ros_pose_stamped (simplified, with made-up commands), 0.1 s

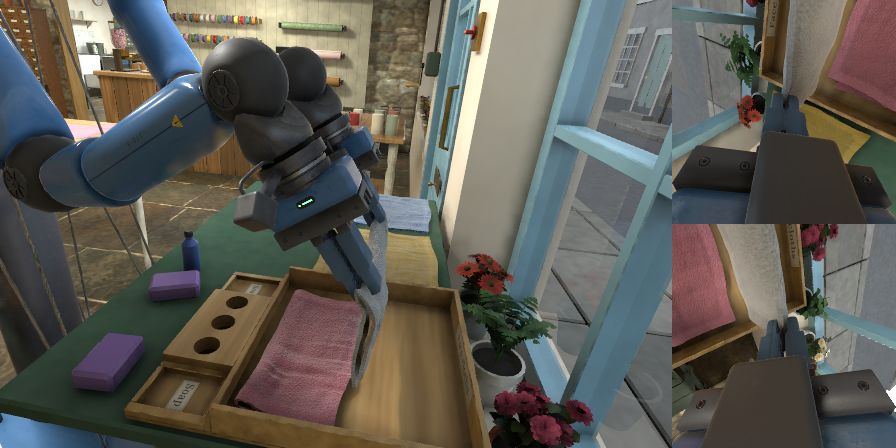R 688 -328 972, 55 0 -84, 84 0 55, 9. L 686 -131 968, 54 -1 -84, -84 1 -54, 5. Base. Camera 703 -676 1189, -12 91 -40, 99 16 6
right_pose: {position: {x: 0.6883, y: -0.3275, z: 0.9716}, orientation: {x: 0.678, y: 0.678, z: 0.200, w: 0.202}}
right_gripper: {position: 0.0092}
left_pose: {position: {x: 0.6864, y: -0.1308, z: 0.9682}, orientation: {x: -0.674, y: 0.682, z: -0.201, w: 0.199}}
left_gripper: {position: 0.0047}
base: {forward: 0.0000, left: 0.0000, turn_left: 0.000}

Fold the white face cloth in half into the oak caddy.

right_pose: {position: {x: 0.6874, y: -0.3278, z: 0.9658}, orientation: {x: 0.678, y: 0.678, z: 0.200, w: 0.203}}
right_gripper: {position: 0.0072}
left_pose: {position: {x: 0.6859, y: -0.1318, z: 0.9624}, orientation: {x: -0.674, y: 0.682, z: -0.202, w: 0.199}}
left_gripper: {position: 0.0046}
